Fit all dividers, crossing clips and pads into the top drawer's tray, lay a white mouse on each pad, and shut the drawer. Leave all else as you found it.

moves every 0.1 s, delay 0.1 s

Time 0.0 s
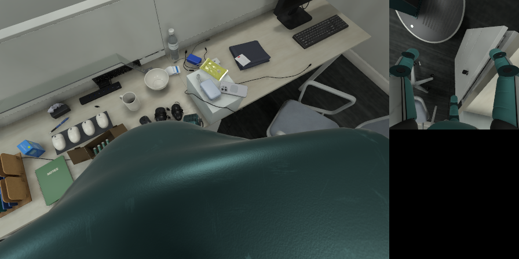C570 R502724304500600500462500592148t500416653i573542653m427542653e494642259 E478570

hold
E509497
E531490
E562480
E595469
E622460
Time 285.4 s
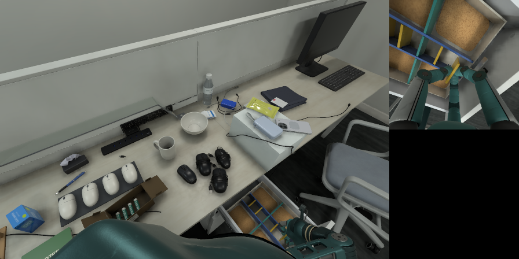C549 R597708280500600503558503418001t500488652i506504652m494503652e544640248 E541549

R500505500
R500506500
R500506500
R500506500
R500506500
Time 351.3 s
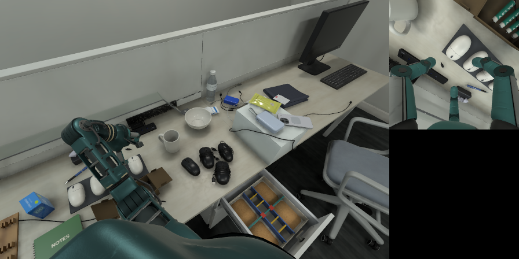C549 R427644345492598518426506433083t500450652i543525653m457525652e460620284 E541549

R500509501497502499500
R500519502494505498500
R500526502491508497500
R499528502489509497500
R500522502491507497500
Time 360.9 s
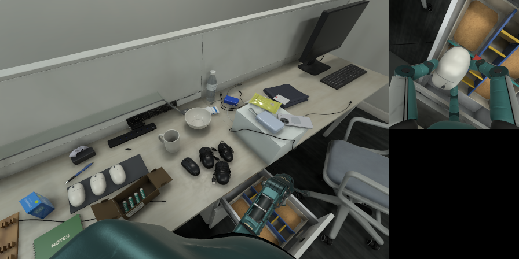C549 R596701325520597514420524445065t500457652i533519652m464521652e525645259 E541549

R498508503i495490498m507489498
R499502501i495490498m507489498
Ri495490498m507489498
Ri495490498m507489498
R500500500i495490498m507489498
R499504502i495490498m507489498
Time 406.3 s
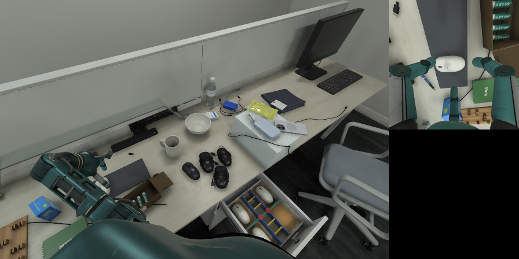C549 R398666323502600500496500400083t500450652i543525652m457525652e452620272 E541549

R494513504
R498507503
hold
hold
hold
R500508501500499500500
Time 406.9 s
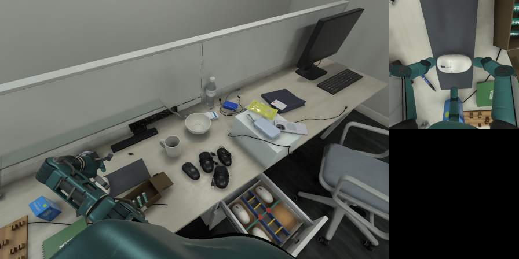C549 R396669324500600500496500400083t500450652i543525652m457525652e451620272 E541549

R500516501500498500500
R500520500
R500520500500499500500
R501517500
R501514500
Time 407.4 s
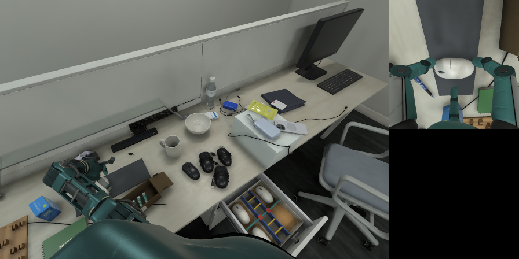C549 R396677324501600500499500400083t500450652i543525652m457525652e452620272 E541549

R500513500500500501500
R500513500
R500511500
R500507500
R500503500
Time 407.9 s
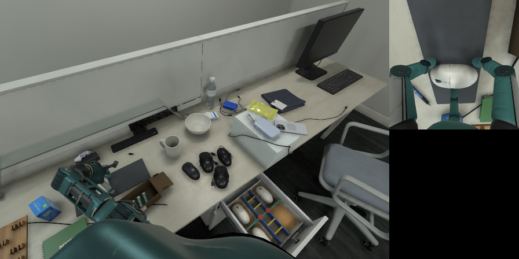C549 R396685324500600500499500400083t500450652i543525652m457525652e452620272 E541549

hold
hold
Rt500505500i496498500m504498500
hold
Rt500505500i496497500m504498500
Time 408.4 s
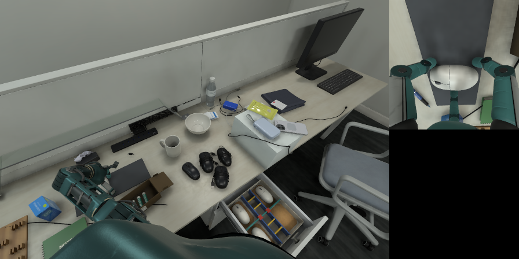C549 R396685324500600500499500400080t500452652i542524652m458524652e452621272 E541549

Rt500505500i496498500m504498500
Ri496498500m504498500
Rt500499500i496498500m500500501
Ri496498500m499500500
Ri496498500
Ri496498500
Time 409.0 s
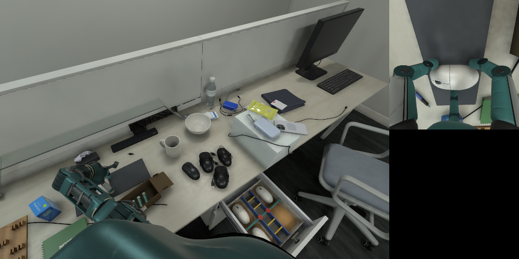C549 R396685324500600500499500400073t500455652i536521652m460523652e452621272 E541549

Ri496498500
Rt500501500i499499500m501499500
Rt500505499i494497498m507496499
Rt500510499i489493497m513493498
Rt500511498i486492496m515491497
R500498500
R500495500m515491497
R500492500
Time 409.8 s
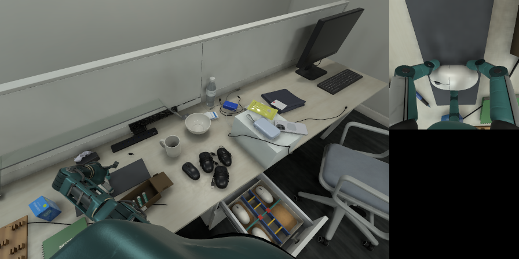C549 R396685324500600500499500400066t500458652i532519652m461523652e452621272 E541549

R500488500
R500482500
R500477500
R500476500
R500477500
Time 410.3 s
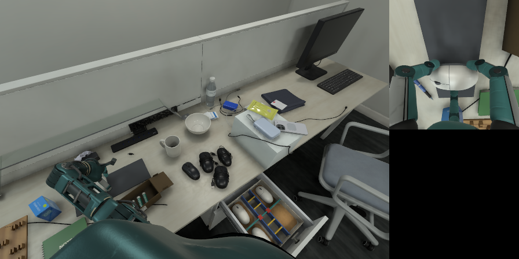C549 R396676324500600500499500400066t500458652i532519652m461523652e452621272 E541549

R500483500
R500492500
hold
hold
R511491505500504499500i488495497
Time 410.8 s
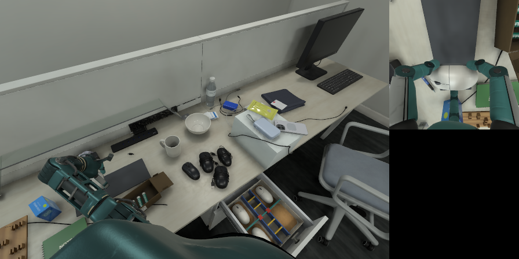C549 R396670324500600500499500400066t500458652i532519652m461523652e452620272 E541549

R523482510499510499500i488495497
R538474514499515498500i488495497
R550470515499518497500i488495497
R558471515501520497500i488495497
R561476514502520497500i488495497
